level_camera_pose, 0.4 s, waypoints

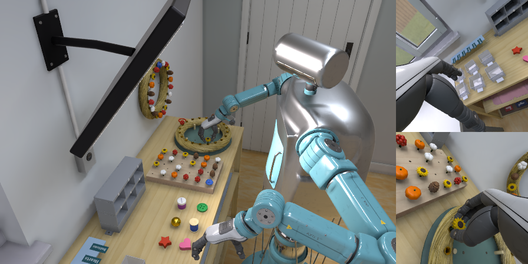R 45 972 1382, -2 100 0, -100 -2 -3, 20, tips 15 30 124, 24 64 125, 7 65 125. L 52 754 545, 0 100 0, 100 0 -7, 96, tips 15 12 123, 21 -106 124, 4 -106 125. Base. Camera 1026, 0 56 83, 100 1 0
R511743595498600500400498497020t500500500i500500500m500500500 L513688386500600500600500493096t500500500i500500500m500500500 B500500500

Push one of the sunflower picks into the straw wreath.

R513751596500600500400500497005t504532486i498485495m499483493 L513688387500600500600500493096
